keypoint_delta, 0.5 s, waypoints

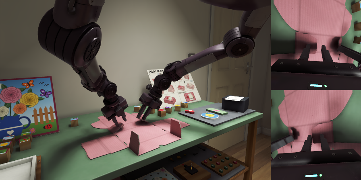R 23 281 795, -51 86 5, 77 43 47, 25. L -81 280 733, 19 86 48, 77 -43 47, 34. Base. Camera 323, -1 17 99, 100 3 0

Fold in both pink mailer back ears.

R505463499498510498558517535 L497464493495513497450511470 B500500500
